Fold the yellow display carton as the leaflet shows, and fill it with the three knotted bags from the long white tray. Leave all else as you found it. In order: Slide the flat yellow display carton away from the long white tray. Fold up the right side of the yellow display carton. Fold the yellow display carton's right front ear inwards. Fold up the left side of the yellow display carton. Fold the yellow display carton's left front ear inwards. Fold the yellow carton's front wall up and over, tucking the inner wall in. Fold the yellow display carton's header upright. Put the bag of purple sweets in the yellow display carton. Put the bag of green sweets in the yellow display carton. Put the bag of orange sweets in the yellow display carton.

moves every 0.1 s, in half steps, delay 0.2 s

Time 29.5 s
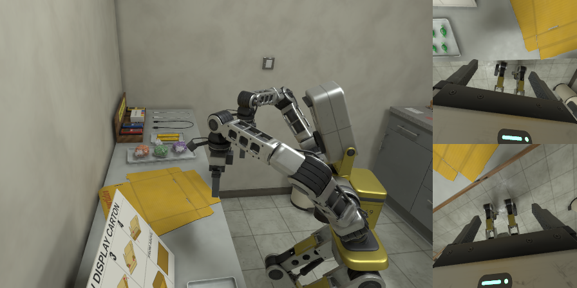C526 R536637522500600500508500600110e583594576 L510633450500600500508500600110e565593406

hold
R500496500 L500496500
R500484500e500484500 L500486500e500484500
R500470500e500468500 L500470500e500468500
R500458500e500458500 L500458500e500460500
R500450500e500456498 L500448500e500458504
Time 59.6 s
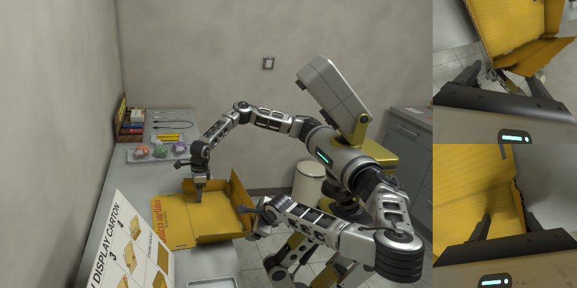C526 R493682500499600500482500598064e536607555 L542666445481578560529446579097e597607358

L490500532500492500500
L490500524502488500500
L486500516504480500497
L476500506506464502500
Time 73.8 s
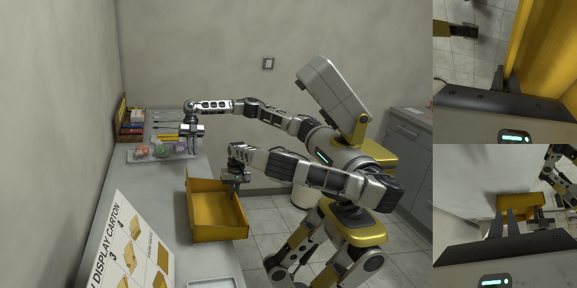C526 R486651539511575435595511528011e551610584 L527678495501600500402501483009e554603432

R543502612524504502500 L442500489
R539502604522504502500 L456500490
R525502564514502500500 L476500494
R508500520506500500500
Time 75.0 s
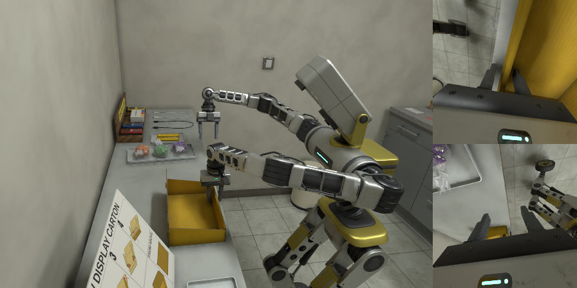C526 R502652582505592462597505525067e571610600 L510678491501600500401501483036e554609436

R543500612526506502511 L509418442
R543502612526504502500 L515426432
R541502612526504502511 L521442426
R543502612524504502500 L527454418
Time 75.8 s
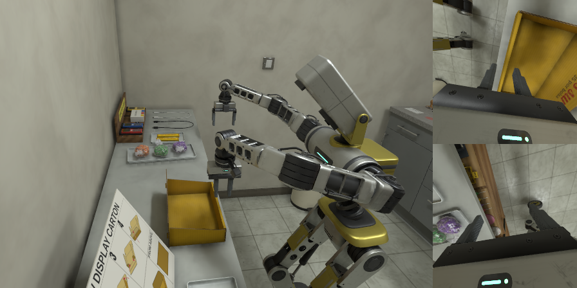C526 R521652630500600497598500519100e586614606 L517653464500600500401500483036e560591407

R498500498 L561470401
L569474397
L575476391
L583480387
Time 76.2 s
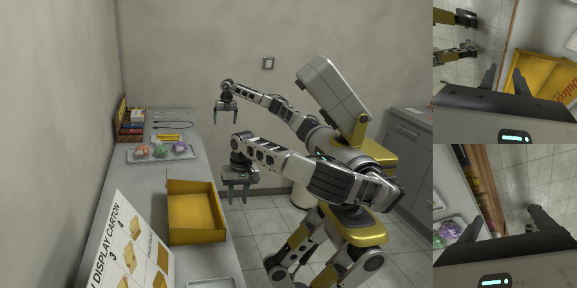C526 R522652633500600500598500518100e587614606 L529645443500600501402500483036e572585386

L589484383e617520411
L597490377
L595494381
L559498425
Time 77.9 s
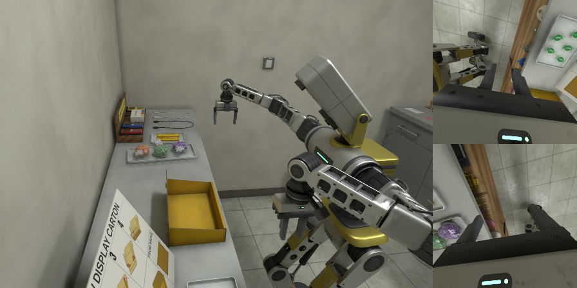C526 R522652633500600500598500518100e587615606 L560640403501600500402501483036e613597355

R492502496 B545501538
B552502543
R498500500 L500500498 B551502542
B544502536
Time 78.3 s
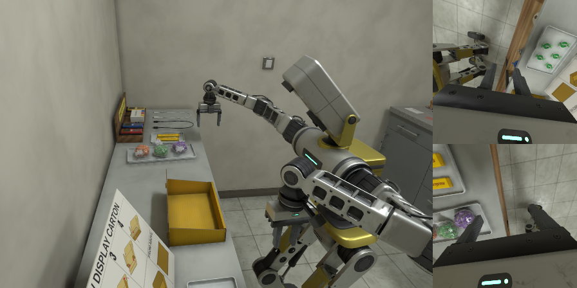C526 R494652619500600500596500527100e566615600 L553640394501600500403501474036e610597352

B531501526
B514500513
R505498505 L503498505
R507498505
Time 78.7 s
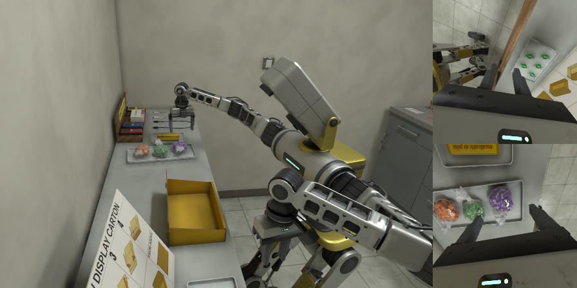C526 R465653602500600500593499536100e534614588 L545640382501600501406501465036e606597345

R502500500
hold
hold
hold
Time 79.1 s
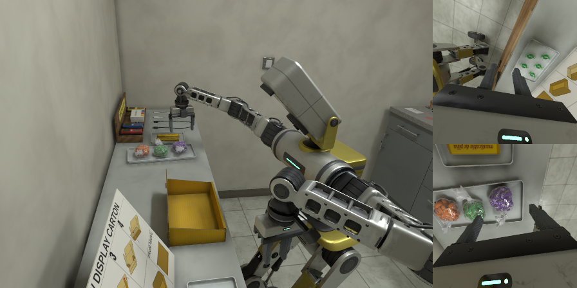C526 R465652602500600500593500536100e534615588 L546640383501600500406501465036e606597345

E494499
E473497
E442495
E413492
E399491
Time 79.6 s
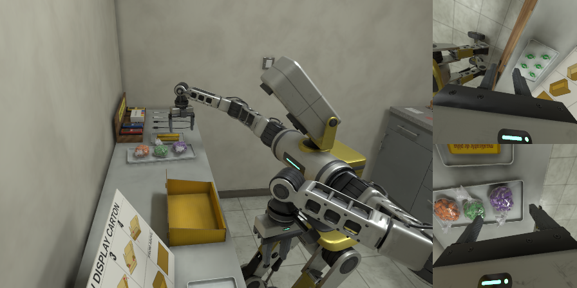C526 R465652602500600500593500536100e534615587 L546640383501600500406501465036e606597345

E406492
E432494
hold
hold
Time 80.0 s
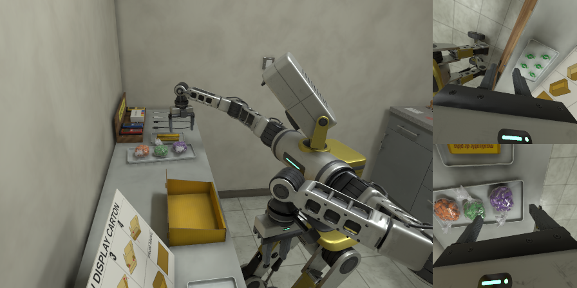C526 R465652602500600500593500536100e534615587 L546640383501600500406501465036e606597345

hold
hold
hold
hold
R499506498500502500500
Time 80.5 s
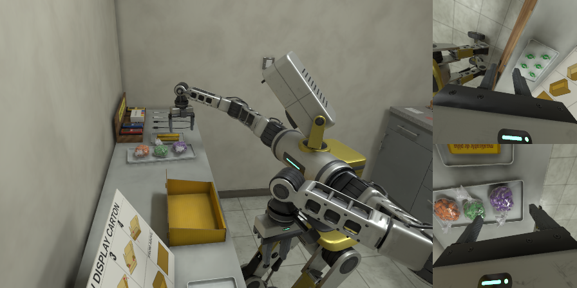C526 R465652602500600500593500536100e534615587 L546640383501600500406501465036e606597345

R493536494500510500500
R490570491500518500500
R493588494
R497588499
R500570500
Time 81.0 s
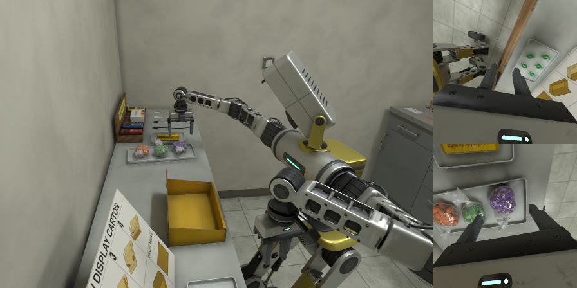C526 R464660600500600500596500530100e534615588 L546640383501600500406501465036e606597345

R500548500
R500524500
hold
hold
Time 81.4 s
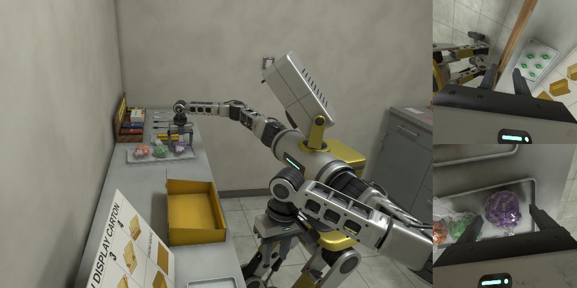C526 R464676600500600500596500528100e535617588 L546640383501600500406501465036e606597345

R499500498500502500460
R499500498500502500460
R500498500500500500460
R500498500500500500490
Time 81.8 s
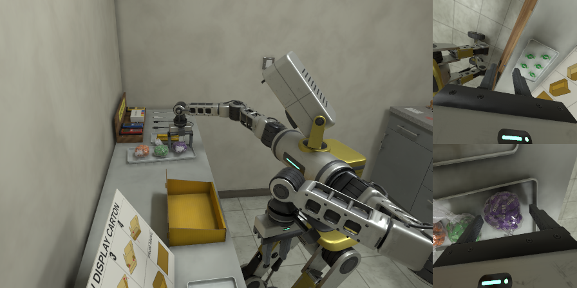C526 R464677600500600500596500528091e535617588 L546640383501600500406501465036e606597345

R500500500500500500490
R500500500500500500490
R500500500500500500490
R500500500500500500490
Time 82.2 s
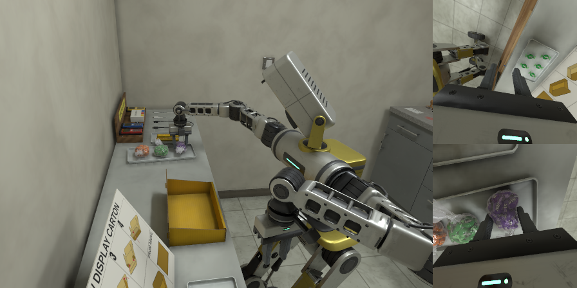C526 R464677600500600500596500527044e535617588 L546640383501600500406501465036e606597345

R500500500500500500490
R500500500500500500490
R500500500500500500493
hold
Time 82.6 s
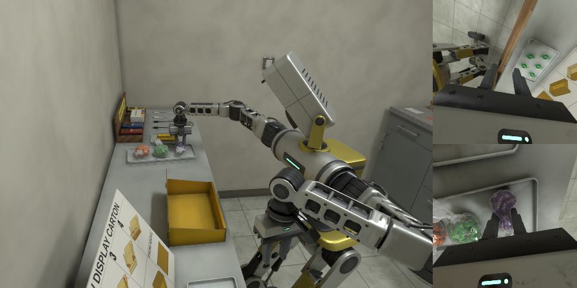C526 R464677600500600500596500527027e535617588 L546640383501600500406501465036e606597345

hold
hold
hold
hold
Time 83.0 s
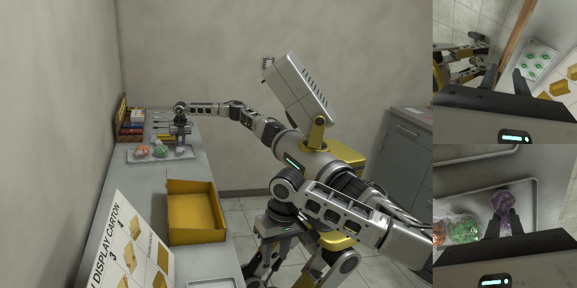C526 R464677600500600500596500527021e535617588 L546640383501600500406501465036e606597345

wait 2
R500474500
R500446500
R500418500
R502404493500498500500
R506412461501488502500
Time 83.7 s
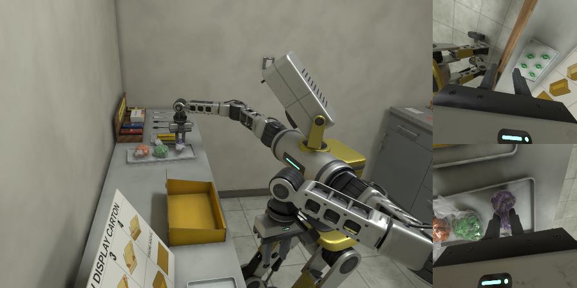C526 R464671600500600500596500527021e535617588 L546640383501600500406501465036e606597345

R513432424501478502500
R518458398503470503500
R520478387503468503500
R522490382501468504500
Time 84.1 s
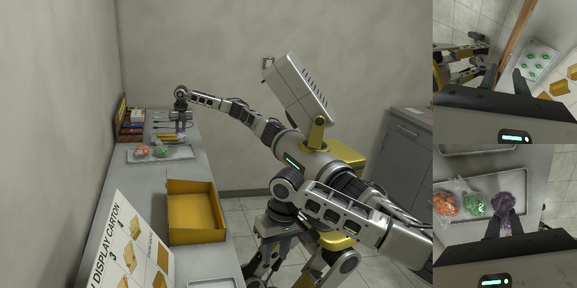C526 R465654594499600501594501533021e536616588 L546640383501600500406501465036e606597345

R521494380501468502500
R521496380501466502500
R521498380501466502500
R522500382501468502500
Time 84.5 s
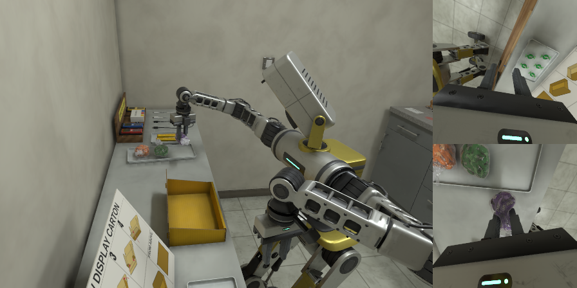C526 R470649567495600503582502557020e537616589 L546640383501600500406501465036e606596345

R521500380501468504500
R521500380501468504500e457478472
R522498382501468502500e451474468
R521498384501468502500e445472459
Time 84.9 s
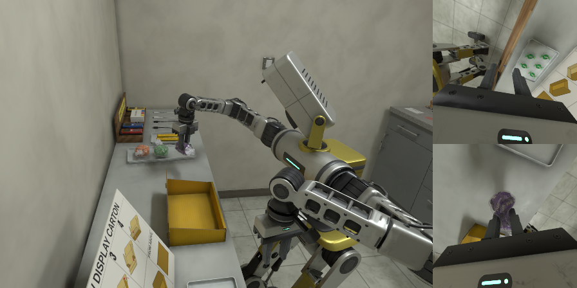C526 R474649541492600503565503576020e530614586 L546640383501600500406501465036e606596345

R522502382501468502500e442470452
R522500382500468504500
R522500382501468504500
R520502382501468504500
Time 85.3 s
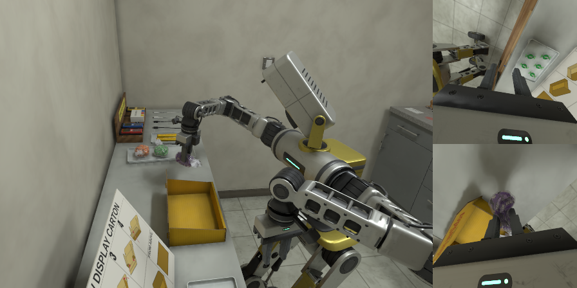C526 R479649515489599502545503589020e518607576 L546640383501600500406501465036e606596345

R520502382501468504500
R521502384501468504500
R521502384501468502500e457476403
R521506384501468502500
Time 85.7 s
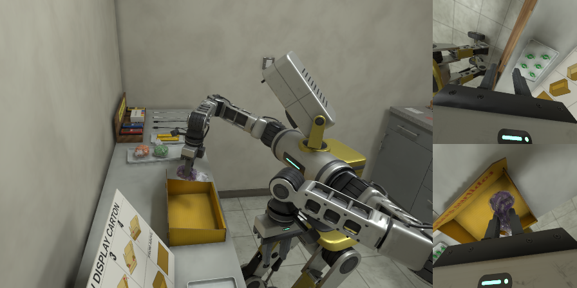C526 R484649489486599501522502598020e505602559 L546640383501600500406501465036e606596345

R521508384501468504500
R521512384501468504500
R520514393500470504500
R513508435499482503500
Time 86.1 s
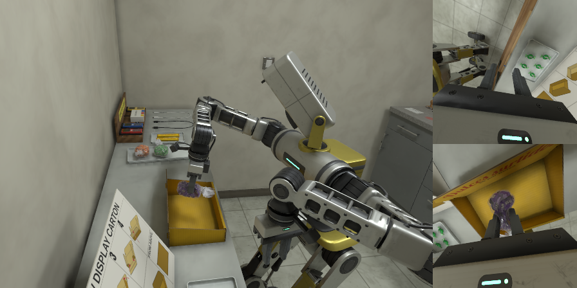C526 R488651464484599499497500600020e496598536 L546640383501600500406501465036e606597345

R505502479
hold
hold
hold
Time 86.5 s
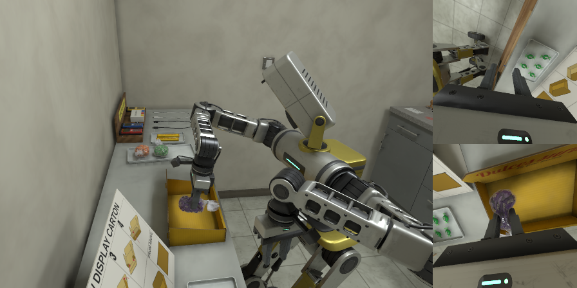C526 R491653449482598497483500599020e494599522 L546640383501600500406501465036e606597345

hold
hold
hold
hold
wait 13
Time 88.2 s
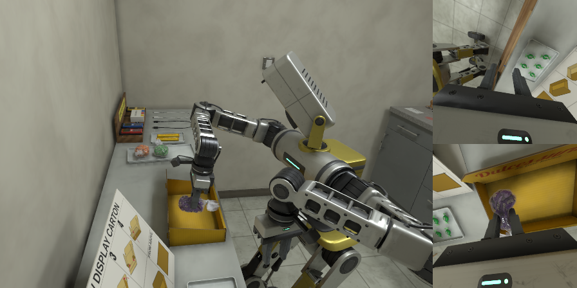C526 R491653449482598497484500599020e494599522 L546640383501600500406501465036e606597345

hold
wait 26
R490534506
R482570514
R485588512
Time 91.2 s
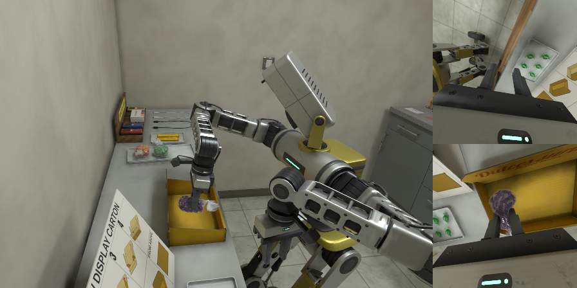C526 R491653449482598497484500599020e494599522 L546640383501600500406501465036e606597345

R495584504e495534498
R500568500
R502546499
R502522499
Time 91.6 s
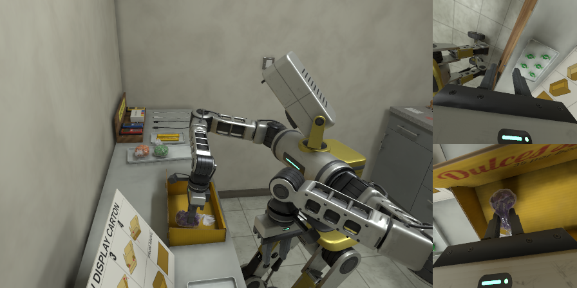C526 R489672451482598497484500599020e493607524 L546640383501600500406501465036e606597345

R500506500
hold
hold
hold
hold
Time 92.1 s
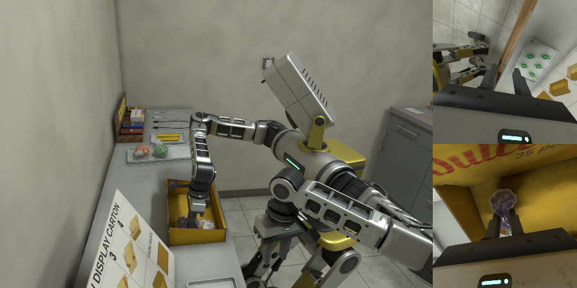C526 R489676451482598497484500599020e493610523 L546640383501600500406501465036e606597345

hold
hold
R500500500500500500540
hold
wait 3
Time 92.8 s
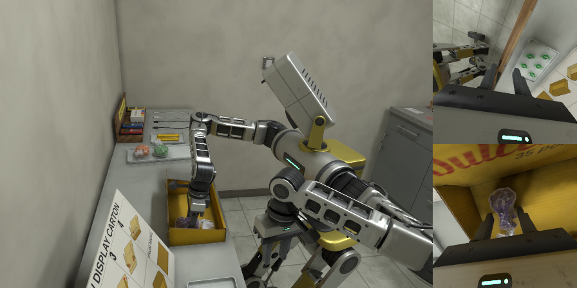C526 R489676451482598497484500599060e493610523 L546640383501600500406501465036e606597345

hold
R500484500
R500458500
R500430500
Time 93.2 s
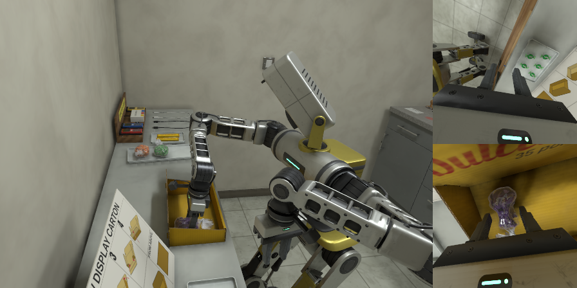C526 R489676451482598497484500599060e493610523 L546640383501600500406501465036e606597345

R500408500
R498408527500510500503
R492426572500524500500
R486450607500532500504
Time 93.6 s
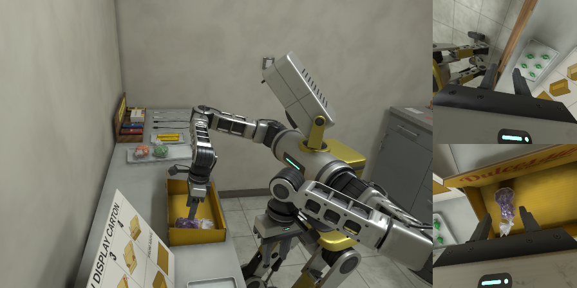C526 R489659451482598497484501599060e494603524 L546640383501600500406501465036e606597345

R485472620500534500500e528490605
R486488622500534500504
R481494621500536500500
R479496620499536498503
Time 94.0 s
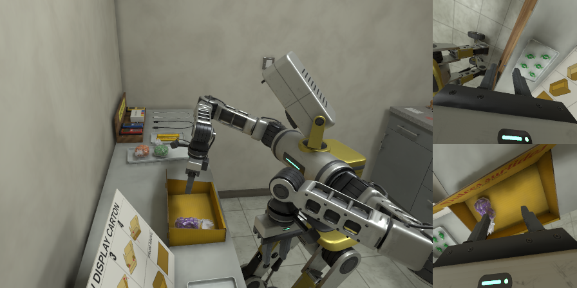C526 R486650474481598500508501600071e498599543 L546640383501600500406501465036e606597345

R477496621499534498500
R474496620500534500504
R466498616500534500500
R461498614500534500504
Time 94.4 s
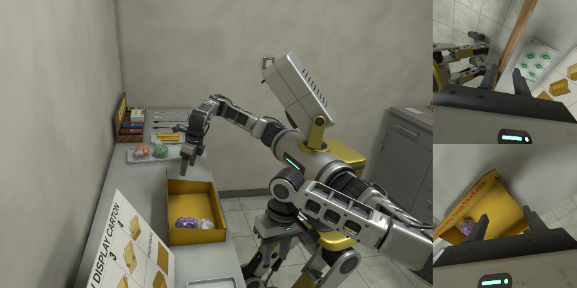C526 R482649497483598503531502595074e508603565 L546640383501600500406501465036e606597345

R457500614502534499500
R452500613500534500503
R450500612500534500500
R449502610500534500504
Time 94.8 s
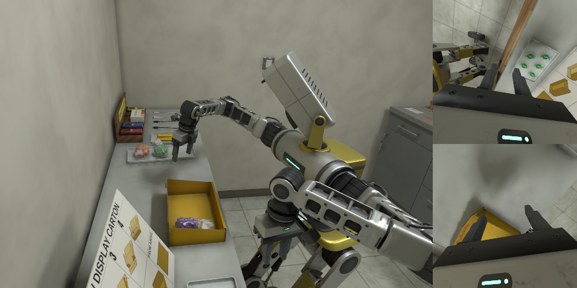C526 R472648526485599508557502582085e520609578 L546640383501600500406501465036e606597345

R446502607500534500500
R444504608500534500503e510498505
R446506607500534500500
R444506608501534502504
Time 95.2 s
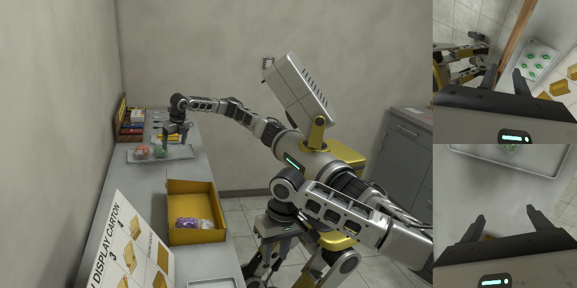C526 R462648547487599510574503567089e526612583 L546640383501600500406501465036e606597345

R443512606501534502500
R442516604501534502504
R443520602500534500500
R456518580501526502500
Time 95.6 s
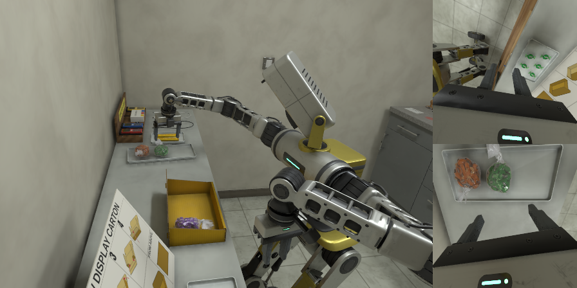C526 R449651574491599512591503542100e524611582 L546640383501600500406501465036e606597345

R477510539503512501500
hold
hold
R497500499501500502500
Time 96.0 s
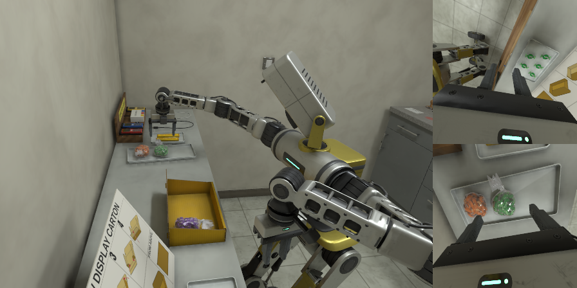C526 R442654588494599514596502528100e517610576 L546640383501600500406501465036e606597345

R497516499501500502490
R496548500
R494576502
R496586501
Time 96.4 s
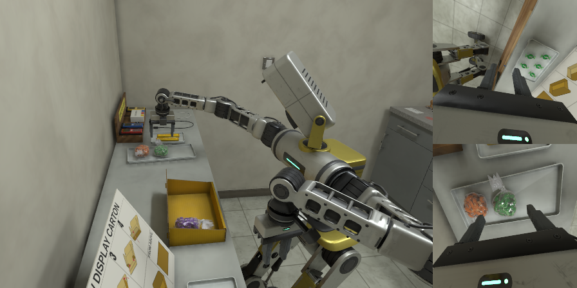C526 R442656588493599514596503528090e517610576 L546640383501600500406501465036e606596345

R500578500
R500558500e499508496
R500534500
R499512498
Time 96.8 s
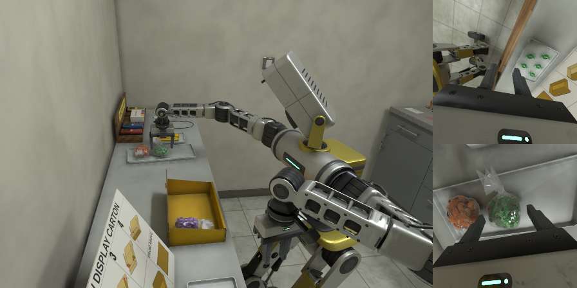C526 R441674588493599515596503528090e517615576 L546640383501600500406501465036e606596345

hold
R500500500
R500500500500500500460
R500500500500500500460
R500498500500500500460
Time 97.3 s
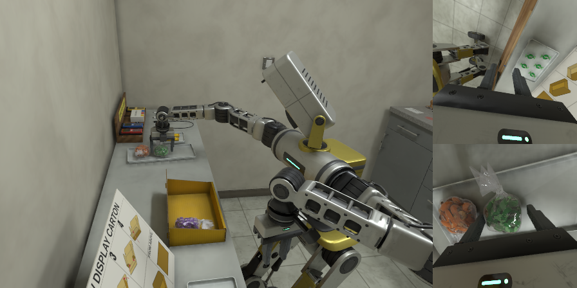C526 R441677588493599514596503528090e517615576 L546640383501600500406501465036e606596345

R500498500500500500490
R500500500500500500490
R500500500500500500490
R500500500500500500490
